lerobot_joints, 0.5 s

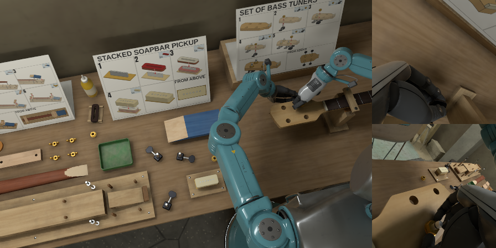R joints 94 29 -99 78 128 -67 -76, 474 -83 154, -1 2 -100, -39 92 2, 15, tips 17 26 107, 17 68 108, 6 44 75. L joints 81 11 -96 55 131 -58 102, 520 -83 131, -25 -96 -12, -2 -12 99, 0, tips 15 -39 124, 23 -54 125, 6 -54 126. Torso joints 357. Base. Camera 57 445 1273, 36 -7 -93, -21 -98 0
{"right_j1.pos": 93.6, "right_j2.pos": 29.3, "right_j3.pos": -99.2, "right_j4.pos": 77.8, "right_j5.pos": 128.5, "right_j6.pos": -66.7, "right_j7.pos": -75.7, "right_grip.pos": 16, "right_thumb_x.pos": 17.3, "right_thumb_y.pos": 25.9, "right_thumb_z.pos": 106.7, "right_index_x.pos": 17.2, "right_index_y.pos": 68.0, "right_index_z.pos": 108.1, "right_middle_x.pos": 5.7, "right_middle_y.pos": 44.0, "right_middle_z.pos": 74.7, "left_j1.pos": 81.4, "left_j2.pos": 10.9, "left_j3.pos": -95.9, "left_j4.pos": 55.3, "left_j5.pos": 130.5, "left_j6.pos": -57.7, "left_j7.pos": 101.9, "left_grip.pos": 0, "left_thumb_x.pos": 15.5, "left_thumb_y.pos": -39.0, "left_thumb_z.pos": 123.9, "left_index_x.pos": 23.4, "left_index_y.pos": -54.1, "left_index_z.pos": 125.3, "left_middle_x.pos": 6.3, "left_middle_y.pos": -53.6, "left_middle_z.pos": 125.6, "t1.pos": 356.7, "forward.pos": 0.0, "left.pos": 0.0, "turn_left.pos": 0.0}

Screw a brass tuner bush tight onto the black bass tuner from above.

{"right_j1.pos": 91.9, "right_j2.pos": 4.2, "right_j3.pos": -99.4, "right_j4.pos": 45.3, "right_j5.pos": 122.3, "right_j6.pos": -107.9, "right_j7.pos": -132.6, "right_grip.pos": 11, "right_thumb_x.pos": 17.2, "right_thumb_y.pos": 29.9, "right_thumb_z.pos": 106.7, "right_index_x.pos": 17.1, "right_index_y.pos": 63.5, "right_index_z.pos": 108.1, "right_middle_x.pos": 6.1, "right_middle_y.pos": 43.7, "right_middle_z.pos": 74.4, "left_j1.pos": 81.3, "left_j2.pos": 10.8, "left_j3.pos": -95.9, "left_j4.pos": 55.1, "left_j5.pos": 130.6, "left_j6.pos": -57.8, "left_j7.pos": 101.8, "left_grip.pos": 0, "left_thumb_x.pos": 16.8, "left_thumb_y.pos": -53.2, "left_thumb_z.pos": 118.9, "left_index_x.pos": 22.6, "left_index_y.pos": -48.0, "left_index_z.pos": 122.9, "left_middle_x.pos": 5.5, "left_middle_y.pos": -43.8, "left_middle_z.pos": 120.7, "t1.pos": 357.5, "forward.pos": 0.0, "left.pos": 0.1, "turn_left.pos": 0.0}
